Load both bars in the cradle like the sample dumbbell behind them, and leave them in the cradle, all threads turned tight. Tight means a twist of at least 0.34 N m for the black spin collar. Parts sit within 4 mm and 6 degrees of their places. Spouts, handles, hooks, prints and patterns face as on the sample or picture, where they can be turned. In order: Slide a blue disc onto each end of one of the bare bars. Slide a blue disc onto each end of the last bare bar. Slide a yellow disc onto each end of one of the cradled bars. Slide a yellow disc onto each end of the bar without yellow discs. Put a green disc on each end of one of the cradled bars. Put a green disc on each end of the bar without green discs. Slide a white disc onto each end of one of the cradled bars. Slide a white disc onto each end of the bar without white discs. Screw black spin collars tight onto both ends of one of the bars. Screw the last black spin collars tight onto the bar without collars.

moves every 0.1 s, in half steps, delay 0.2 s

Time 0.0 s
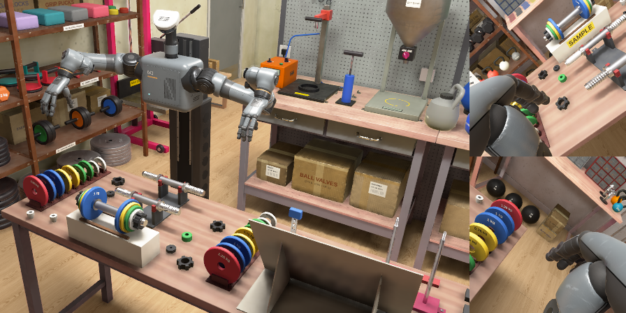C526 R324674707500600499452499413096t517487622i529606624m506607625r482607621e305649812 L523671658500600499548500588096t517513622i529394624m506393625r482393621e544674752

hold
R500496500 L500496500
R500482500e500484500 L500482500e500484500
R500466500e500466500 L500466500e500466500
R501454502e500456500 L501454502e500456500
R501450502e500456500 L501450502e499454498
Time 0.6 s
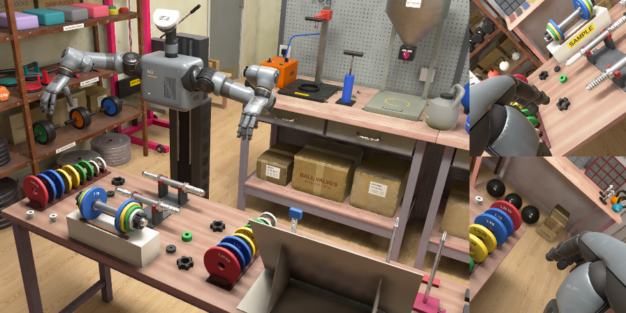C526 R324671707500600499452500413096t517487622i529606624m506607625r482607621e305648812 L523668658500600499548500588096t517513622i529394624m506393625r482393621e544673751

R500450500e500454500 L500448500e501454497
R499460498e500460500 L499460498e500460500
R500462500e500462500 L500462500e500462500
R500462500e500462500 L500462500e500462500
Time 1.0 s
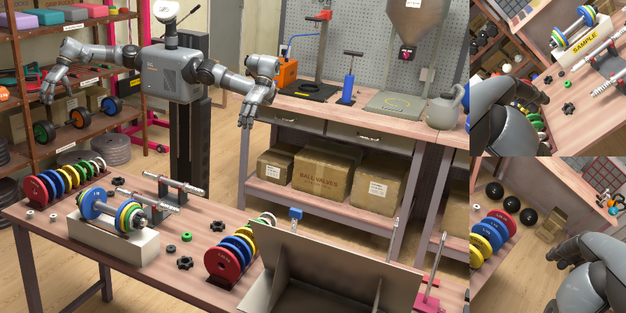C526 R324661707500600499452499413096t517487622i529606624m506607625r482607621e305638812 L523658658500600499548500588096t517513622i529394624m506393625r482393621e544663751

R499462503e500462500 L500462500e500464500
R500468500e499466503 L498468501e499466503
R500480500e499472503 L498480501e501474506
hold
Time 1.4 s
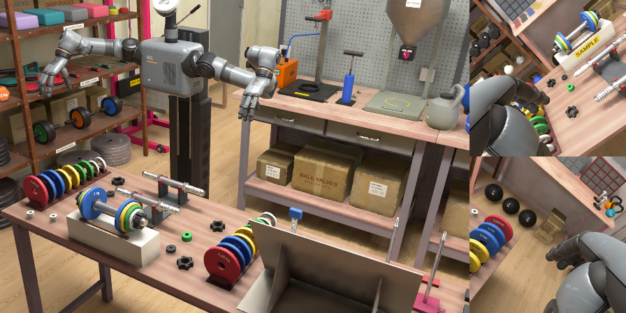C526 R323652707500600499452499413096t517487622i529606624m506607625r482607621e305630812 L523649658500600499548500588096t517513622i529394624m506393625r482393621e544655751

hold
hold
hold
hold
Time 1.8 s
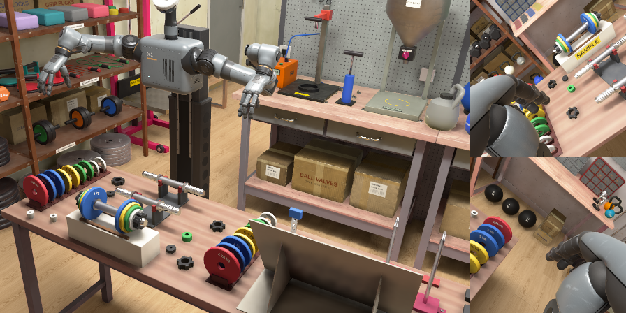C526 R324651707500600499452500412096t517487622i529606623m506607625r482607621e305626813 L523648658500600499548500588096t517513622i529394623m506393625r482393621e544651752

B500500502
R500500500 B500500508
B500500516
B500500526
R503498498 L505500502 B500500534
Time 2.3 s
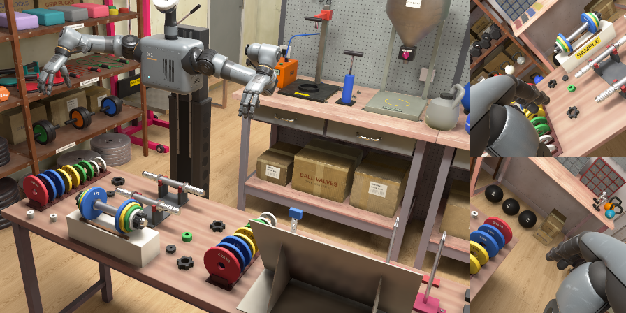C526 R324651706500600499452499412096t517487622i529606623m506607625r482607621e305626812 L524648659501600499548500588096t517513622i529394623m506393625r482393621e544651752

B500500542
B500500549
R503500501 B500500555
L501500502 B500500561
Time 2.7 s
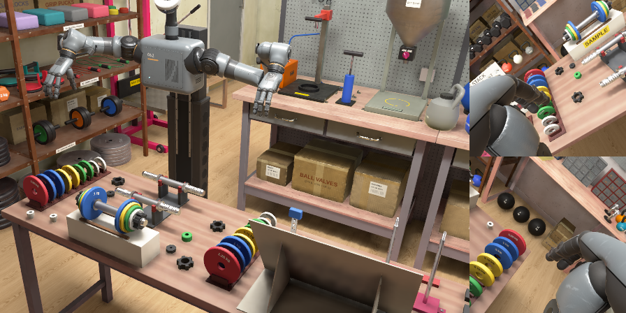C526 R335651696500600499461500408096t517487622i529606623m506607625r482607621e306626799 L539648668501600499539500592096t517513622i529394623m506393625r482393621e550651763

B500500567
B500500572
R502498499 L503500501 B500500576
B500500579
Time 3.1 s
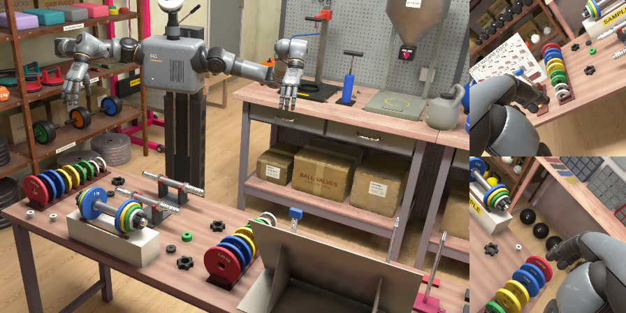C526 R359651680500600499478500402096t517487622i529606623m506607625r482607621e311626776 L563648689501600500522500598096t517513622i529394623m506393625r482393621e557651784

B500500581
L499498503 B500500583
B500500583
B500500583
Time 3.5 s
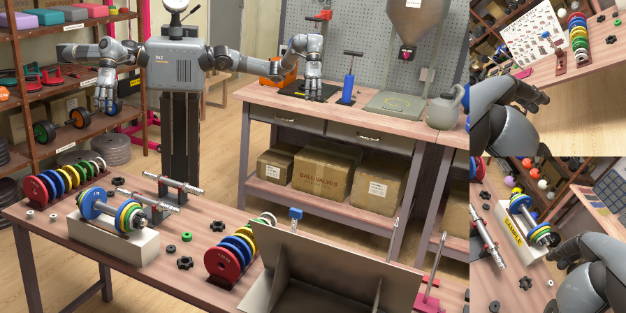C526 R393651665500600500501500400096t517487622i529606623m506607625r482607621e324627748 L590648723501600500498500600096t517513622i529394623m506393625r482393621e561651814

B500500582
B500500580
B500500577
B500500572
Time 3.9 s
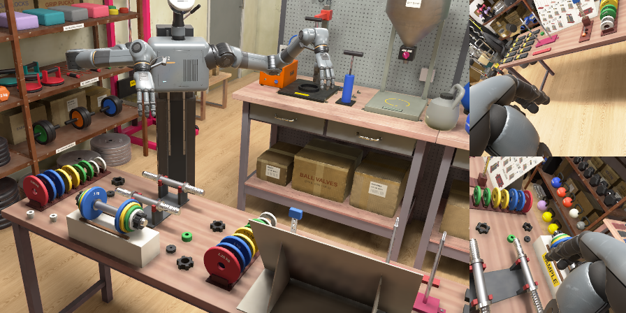C526 R431651659500600500526500403096t517487622i529606623m506607625r482607621e344627722 L608648764501600500474500597096t517513622i529394623m506393625r482393621e557652845

R498500501 B500500568
L499500498 B500500563
B500500556
R497500499 L499498498 B500500549
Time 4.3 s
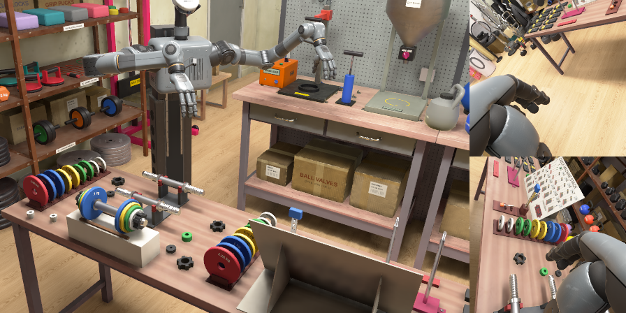C526 R466651662500600500547500412096t517487622i529606623m506607625r482607621e367626704 L615648803501600500453500588096t517513622i529394623m506393625r482393621e548652871

B500500542
B500500535
L499500498 B500500526
R497500499 B500500518
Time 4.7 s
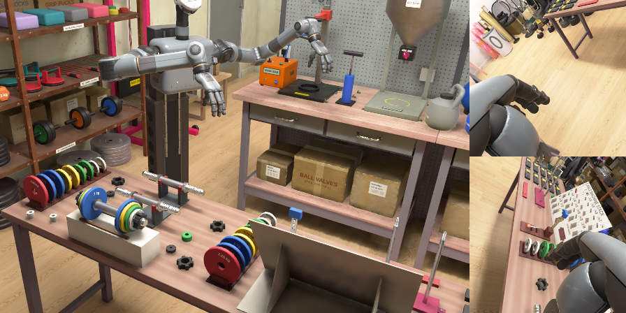C526 R489651669501600500560500420096t517487622i529606623m506607625r482607621e385626695 L615648831501600500440500580096t517513622i529394623m506393625r482393621e538651888

B500500510
R496500497 L500498496 B502500503
B508500500
B518500499
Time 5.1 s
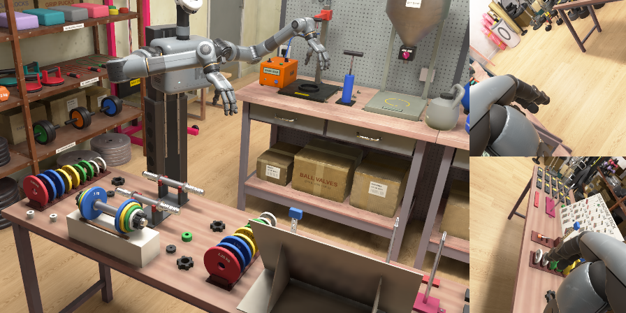C526 R497651672501600500565500424096t517487622i529606623m506607625r482607621e392626692 L613648842501600500435500576096t517513622i529394623m506393625r482393621e533651894

B528500499
B537500499
B546500499
B553500499
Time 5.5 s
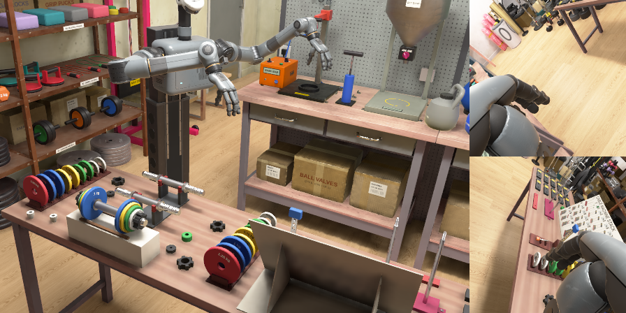C526 R501651667501600499565499424096t517487622i529606623m506607625r482607621e396626687 L617648836501600500435501576096t517513622i529394623m506393625r482393621e538651888

B559500499
B562500499
B566500499
B568500499
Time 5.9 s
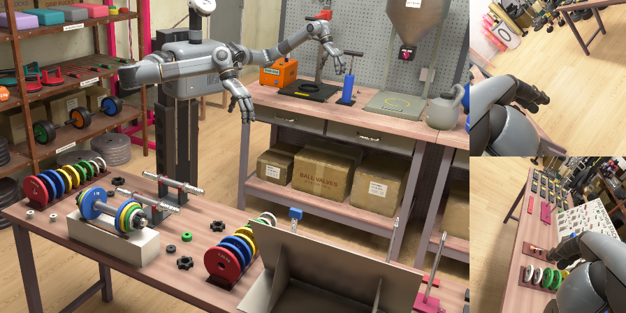C526 R515651650501600500564499424096t517487622i529606623m506607625r482607621e410626670 L632648818501600500435501576096t517513622i529394623m506393625r482393621e553651871

R502500499 B568500499
B567500499
B563500499
B559500499
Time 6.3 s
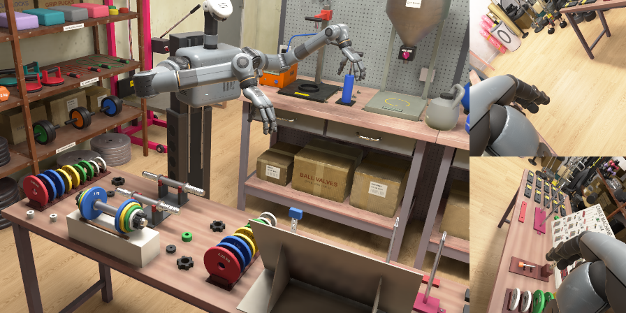C526 R534651627501600500564499423096t517487622i529606623m506607625r482607621e429626647 L651648795501600500436500577096t517513622i529394623m506393625r482393621e572651848

B554500499
B547500499
B539500500
B530500500
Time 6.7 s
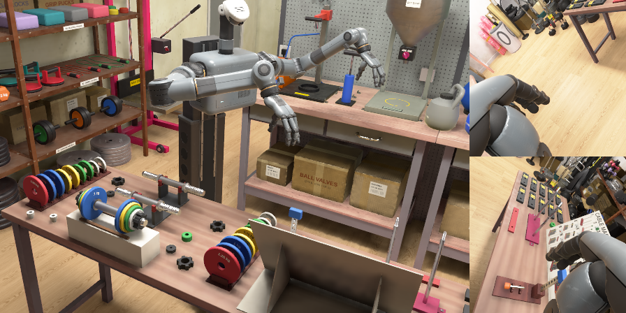C526 R551651606501600500564500423096t517487622i529606623m506607625r482607621e446626627 L668648774501600500436500577096t517513622i529394623m506393625r482393621e589651828

B520500500
B510500500
B502500498
B499500492
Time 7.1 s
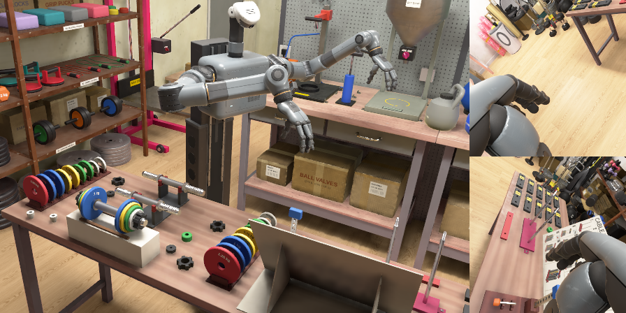C526 R560652595500600500564500423096t517487622i529606623m506607625r482607621e454626617 L678648763501600500436500577096t517513622i529394623m506393625r482393621e598651817

B499500483
B500500473
R499504494 L501500493 B500500465
B500500458
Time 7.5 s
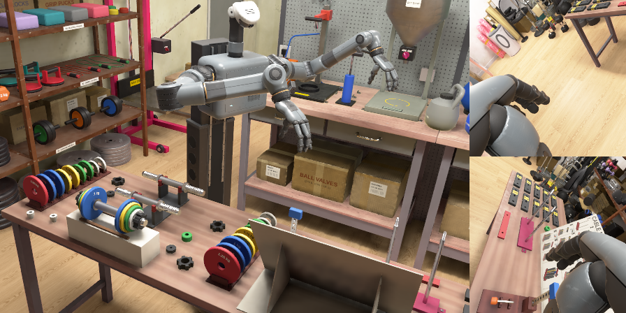C526 R556651595501600500562499422096t517487622i529606623m506607625r482607621e452626617 L678648760501600500438501578096t517513622i529394623m506393625r482393621e599651814

B500500451
B500500444
R498498501 L500500500 B500500438
R497500499 B500500434
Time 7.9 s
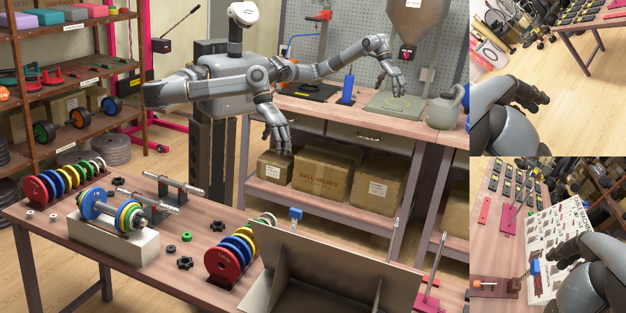C526 R538651588501600500552500415096t517487622i529606623m506607625r482607621e437626624 L679648737501600500448500585096t517513622i529394623m506393625r482393621e608651802

L498500497 B500500429
B500500424
B500500421
B500500419
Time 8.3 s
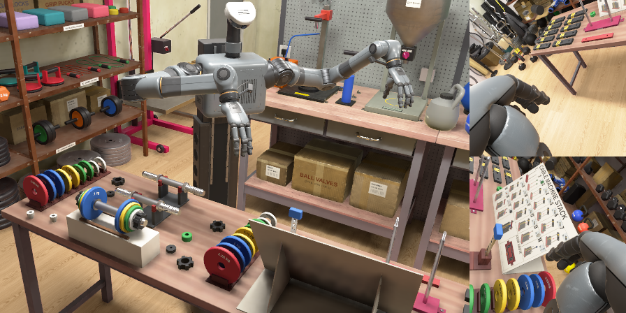C526 R507651583500600500535500406096t517487622i529606623m506607625r482607621e416626639 L675648702501600500465500594096t517513622i529394623m506393625r482393621e618651779

L500500500 B500500417
B500500416
B500500417
B500500418
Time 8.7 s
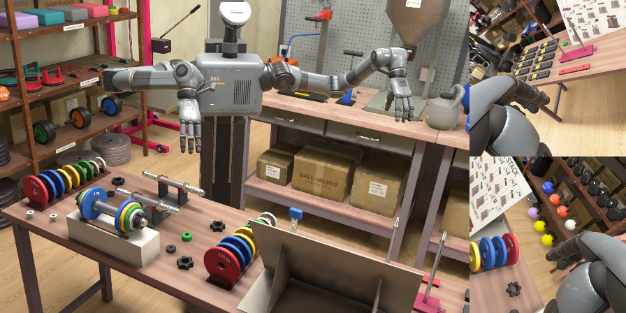C526 R469651586500600500511500401096t517487622i529606623m506607625r482607621e394626662 L661648660501600500489500599096t517513622i529394623m506393625r482393621e624651749

B500500420
B500500423
B500500427
B500500432
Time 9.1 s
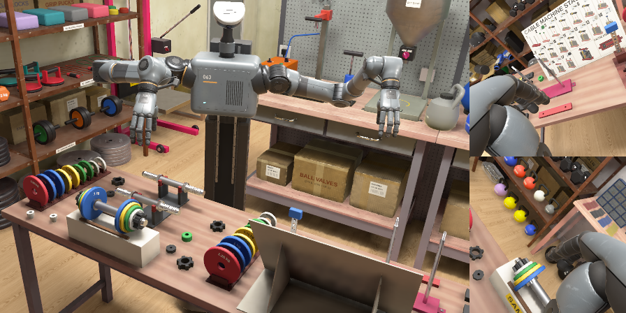C526 R433651598500600499486500401096t517487622i529606623m506607625r482607621e378626690 L636648623501600500514500599096t517513622i529394623m506393625r482393621e623651718

B500500437
B500500443
B500500450
L503500501 B500500458
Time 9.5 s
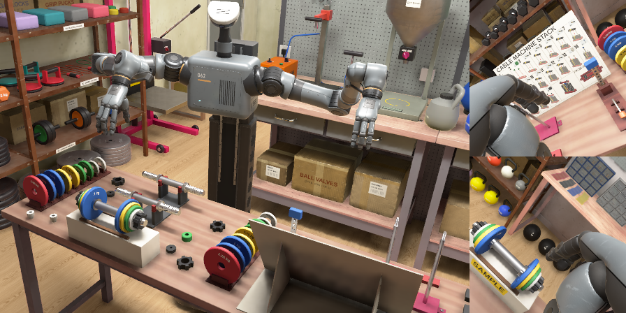C526 R405651615500600499466500406096t517487622i529606623m506607625r482607621e371626717 L609648597501600500534500594096t517513622i529394623m506393625r482393621e616651693

R502500499 L504500503 B500500465
B500500472
R502498499 B500500481
R502498499 B500500490
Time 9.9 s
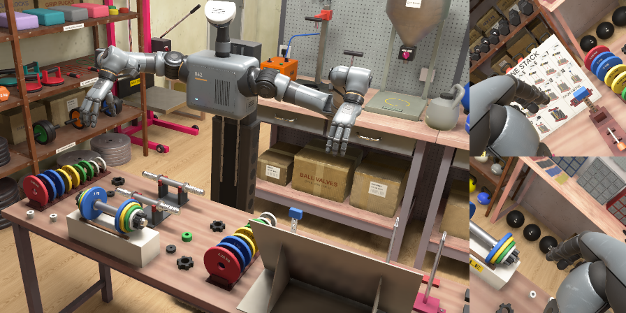C526 R389651629500600499453500412096t517487622i529606623m506607625r482607621e369626734 L589648584501600499547500589096t517513622i529394623m506393625r482393621e608651677

R503500498 L503500501
hold
L503500501
hold
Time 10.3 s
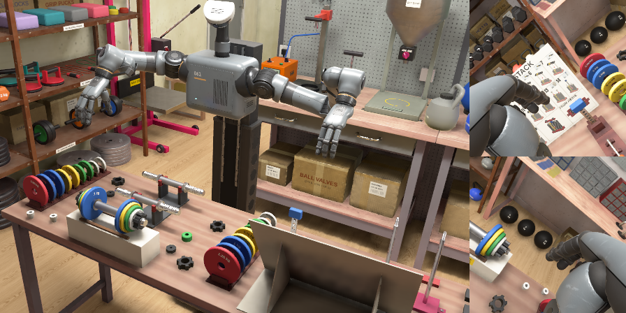C526 R385651633500600499450500413096t517487622i529606623m506607625r482607621e369626739 L583648580501600499550500587096t517513622i529394623m506393625r482393621e606651673

hold
hold
Le496506493
Le486526483
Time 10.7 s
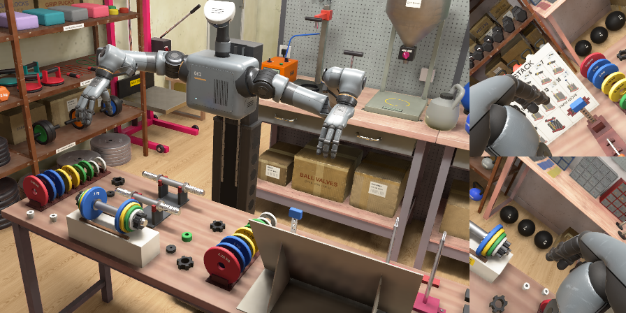C526 R385651633500600499450500413096t517487622i529606623m506607625r482607621e369627739 L584648581500600499550500587096t517513622i529394623m506393625r482393621e606651673

Le476540470
Le471542464
L497500499e465544462
L497500499e462540460
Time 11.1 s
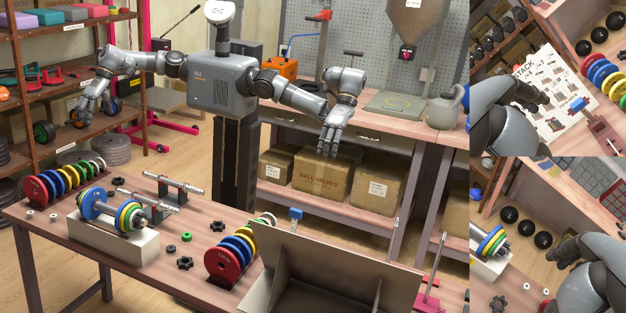C526 R385651633500600499450499413096t517487622i529606623m506607625r482607621e369626739 L584648581500600499550501587096t517513622i529394623m506393625r482393621e603656670

Le459536459
Le459530459
Le465522467
L497498499
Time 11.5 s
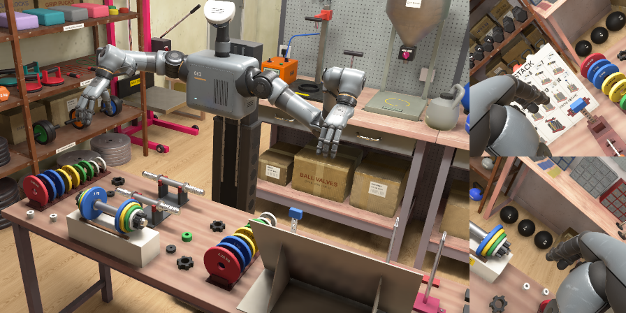C526 R385651633500600499450499413096t517487622i529606623m506607625r482607621e369626739 L584648581500600499549501587096t517513622i529394623m506393625r482393621e595665661

hold
hold
L501500502
hold
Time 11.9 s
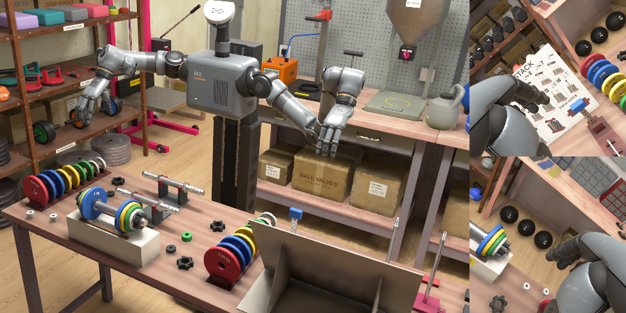C526 R385651633500600499450500413096t517487622i529606623m506607625r482607621e369626739 L584648580500600499549500587096t517513622i529394623m506393625r482393621e591668657

Re501516493
Re499542487
Re504566479
R500500500e508574473
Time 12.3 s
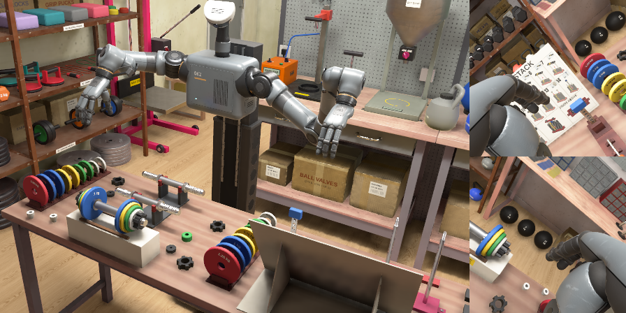C526 R385651633500600499450499413096t517487622i529606623m506607625r482607621e369628738 L584648581500600499549500587096t517513622i529394623m506393625r482393621e591668657

Re514578467
Re519576464
Re526576460
Re532574459
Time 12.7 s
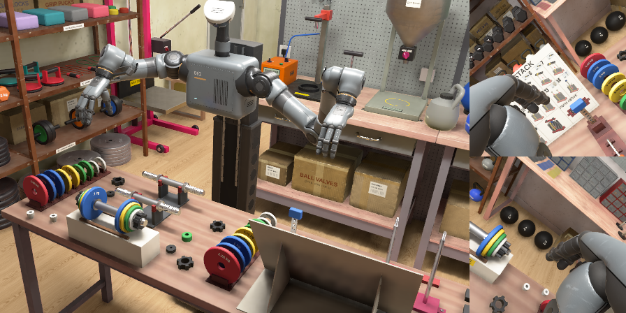C526 R385651633500600499450499413096t517487622i529606623m506607625r482607621e370643733 L584648581500600499549500587096t517513622i529394623m506393625r482393621e591668657

Re537568456
Re542560456
Re531540469
hold
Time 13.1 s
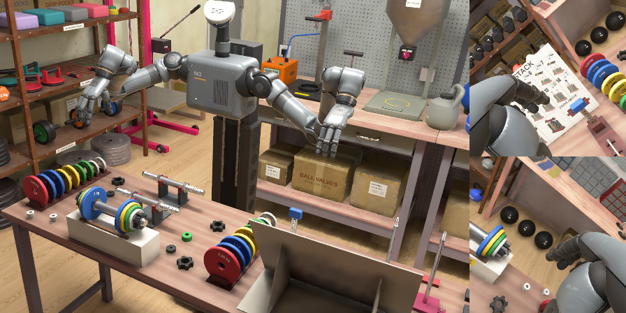C526 R385651633500600499450499413096t517487622i529606623m506607625r482607621e377659724 L584648581500600499549500587096t517513622i529394623m506393625r482393621e591668657

hold
hold
hold
Lr501508501
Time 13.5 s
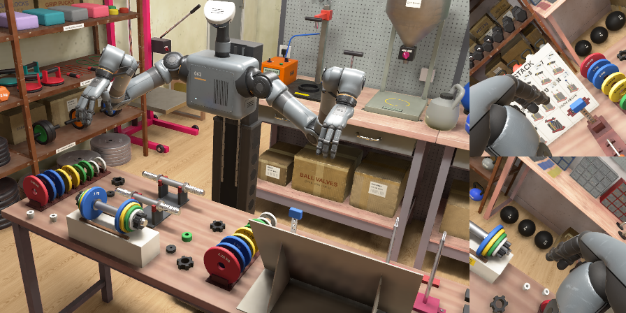C526 R385651633500600499450499413096t517487622i529606623m506607625r482607621e381664720 L584648581500600499549500587096t517513622i529394623m506393625r482393621e591668657

Lr503537497
Lr505562472
Lr504554453
Lr501526452
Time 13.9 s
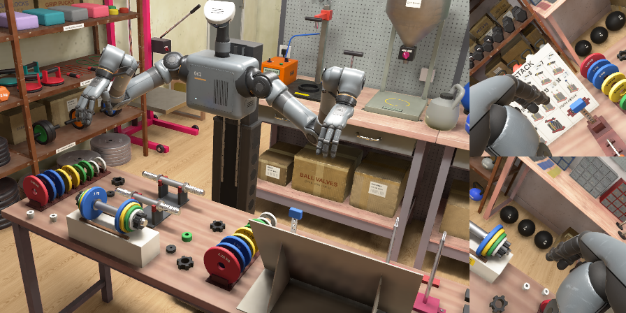C526 R385651633500600499450499413096t517487622i529606623m506607625r482607621e381664720 L584648581500600499549500587096t517513622i529394623m506393625r483399622e591668657

Lr500505473
hold
Lr500500497
hold
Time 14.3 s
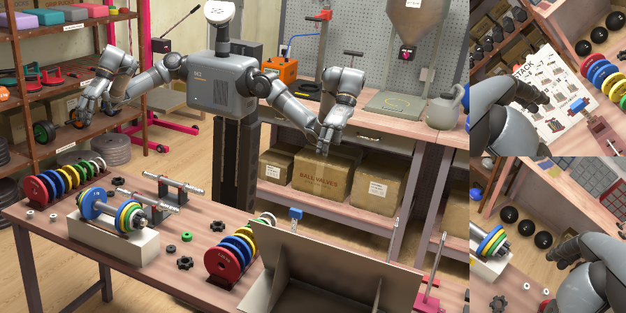C526 R385651633500600499450499413096t517487622i529606623m506607625r482607621e381664720 L584648581500600499549500587096t517513622i529394623m506393625r487460570e591668657

Rr501492501
Rr503463497
Rr505438472
Rr504447451
Rr501474456
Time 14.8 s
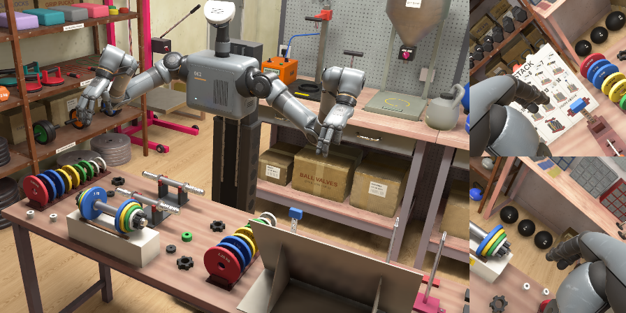C526 R385651633500600499450499413096t517487622i529606623m506607625r483593622e381664720 L584648581500600499549500587096t517513622i529394623m506393625r487460567e591668657

Rr500494476
Rr500498492
Rr500500495
R494504501t500505502i499495501m500494500r500501496 L494502497t500495502i499505501m500506500
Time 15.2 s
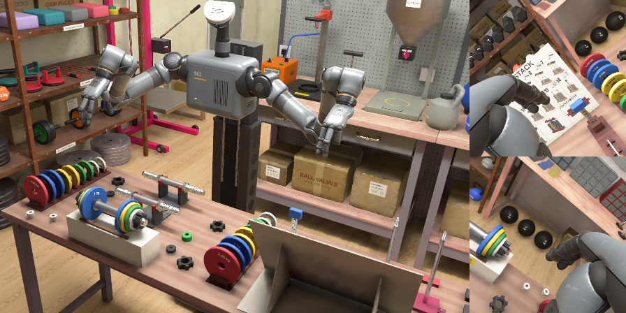C526 R385651633500600499450499413096t517487622i529606623m506607625r487540574e381664720 L584648581500600499549500587096t517513622i529394623m506393625r487460567e591668657

R485510502t500511502i499489501m500489500e487492521 L485508490t500489502i499511501m500511500e511494512
R467520502498500501500t500511502i499489501m500488500e481492536 L467518482498500501500t500489502i499511501m500512500e523488524
R446534502497500502500t500510500i499488500m500488500e486506544 L445528471497500502500t500490500i499512500m500512500e519492522
R429548503495500503500t500510500i499489500m500488500 L428536460495500503500t500490500i499511500m500512500e502502503
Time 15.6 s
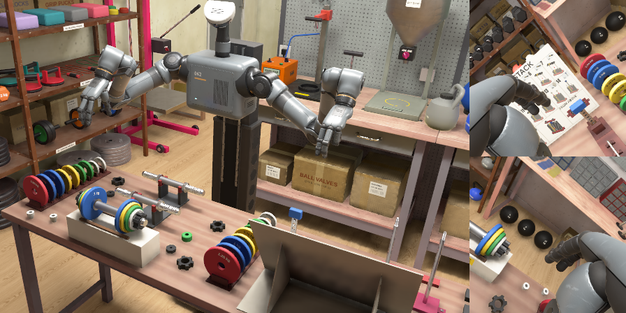C526 R384652633500600499450499413092t517492623i528600625m506601625r487540567e380663722 L582649579500600499549500587092t517508623i528400625m506399625r487460567e592668658

R416554501493500504500t500509500i499489500m500488500 L418542452495500503500t500490500i499511500m500512500
R412556498493498504500t500511500i499489500m500488500 L414544449495500503500t500489500i499511500m500512500
R413556500493498504500t500510500i499489500m500488500e508528530 L413544450495500503500t500490500i499511500m500512500
R415556504493500504500t500509500i499488500m500488500 L414544452493498504500t500491500i499512500m500512500e465522474
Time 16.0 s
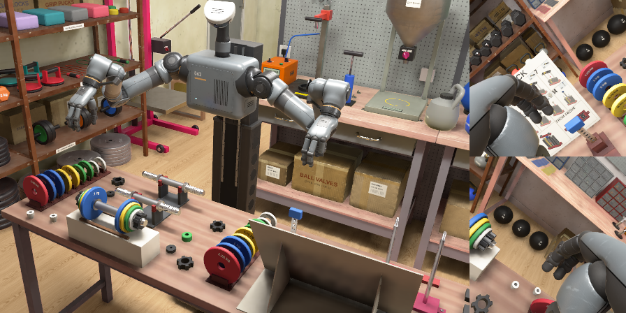C526 R369661633498600496450495413064t517505624i527585625m506586625r487540567e378666731 L568656571499600497549503587063t517495624i527415625m506415625r487460567e593667659

R415558504493500504500t500509500i499488500m500488500 L414544452494498506500t500491500i499512500m500512500e458524470
R412556503493500504500t500509500i499494500m500490500 L413544450494500506500t500491500i499506500m500510500
R413556500493498504500t500510500i499494500m500495500 L412544448495500503500t500490500i499506500m500505500
R418560500493498504500t500504500i500498500m500499500 L413544450495500503500t500499500i500503500m500501500
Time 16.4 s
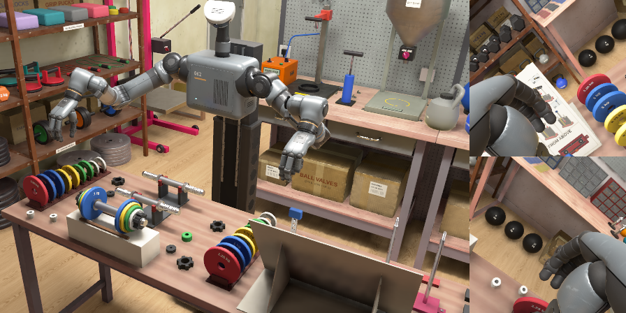C526 R350673633495599491451490413037t517517624i526570625m506570625r487540567e379670737 L549666560497600494549507587036t517483624i526430625m506430625r487460567e586671654

R426570502496500505500t500509498i499492498m500494498r500500499 L414544449493500504500t500491498i499508498m500506498r500500498
R444576502496500505500t500502500i500498500m500498500r500501500 L414544449493498504500t500497500i500502500m500502500r500500499
R469580501t500503500i500498500m500499500r500501500 L413544450495498503500t500495500r500500501
R488570500t501513496i500495498m500495498r500500498 L415548451495500503500t501491498i500503499m500503499r500500499
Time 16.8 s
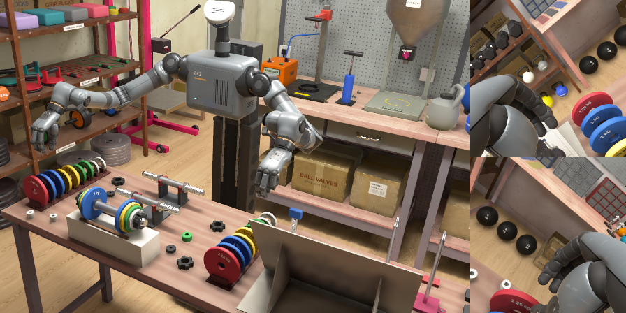C526 R332687633493599487453485413022t517526624i525564625m506564624r487540567e380672739 L531676549494599490549511587022t517475624i525436625m506436624r487460566e577673647

R497550499t500502500i500501500m500501500r500499500 L419556453493500504500t500498500i500499500m500499500r500500501
R502524499 L437566464
R503508501r500500501 L461578478r500500501
L483572491
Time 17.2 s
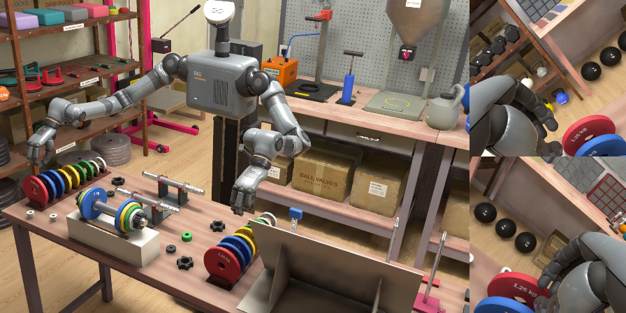C526 R327701633492599485453483414008t518535622i525560623m506560623r487540566e382676740 L513687538492599487548515587011t518467623i525439624m506439624r487460566e565675640

L496552497
L500528500498498501500
L500512500
hold
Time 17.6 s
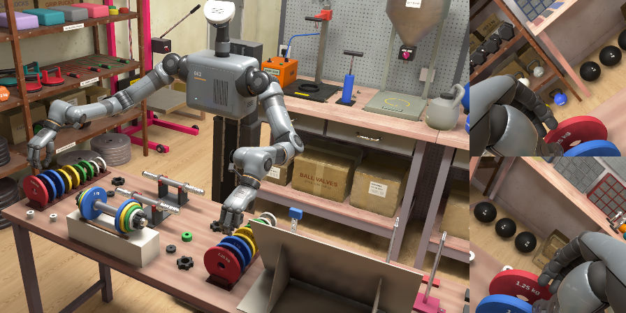C526 R327702633492599485453483414017t517530624i525564625m506563624r487540566e382676740 L507701535492599486548516586017t517470624i525436625m506437624r487460567e560679641

hold
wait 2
R498508501 L500508500
R498518501 L502518499
R497532502 L503532498
